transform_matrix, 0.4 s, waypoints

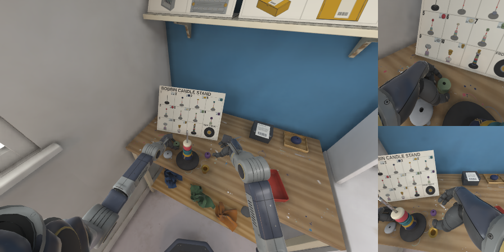R 496 -89 194, 33 55 -77, 85 -52 0, 50, tips 15 14 124, 24 79 125, 7 79 125, -10 40 66, -21 39 59. L 637 143 25, 31 -57 -76, -88 -48 0, 30, tips 15 -15 124, 15 -78 125, 6 -43 74, -10 -40 64, -22 -40 58. Base. Camera 115 8 706, 71 7 -70, 10 -100 0
right matrix: 0.402 0.853 0.333 0.496 0.655 -0.522 0.547 -0.089 0.640 -0.002 -0.768 0.194; gripper: 0.050; thumb: 0.015 0.014 0.124; index: 0.024 0.079 0.125; middle: 0.007 0.079 0.125; ring: -0.010 0.040 0.066; little: -0.021 0.039 0.059
left matrix: 0.369 -0.876 0.310 0.637 -0.668 -0.482 -0.567 0.143 0.646 0.002 -0.763 0.025; gripper: 0.030; thumb: 0.015 -0.015 0.124; index: 0.015 -0.078 0.125; middle: 0.006 -0.043 0.074; ring: -0.010 -0.040 0.064; little: -0.022 -0.040 0.058
base: 0.000 0.000 0.000

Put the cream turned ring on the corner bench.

right matrix: 0.401 0.854 0.331 0.496 0.655 -0.521 0.547 -0.089 0.640 -0.003 -0.768 0.194
left matrix: 0.369 -0.876 0.311 0.607 -0.667 -0.482 -0.568 0.151 0.647 0.002 -0.762 0.091; gripper: 0.035; thumb: 0.015 -0.012 0.124; index: 0.015 -0.081 0.125; ring: -0.010 -0.040 0.066; little: -0.021 -0.039 0.059
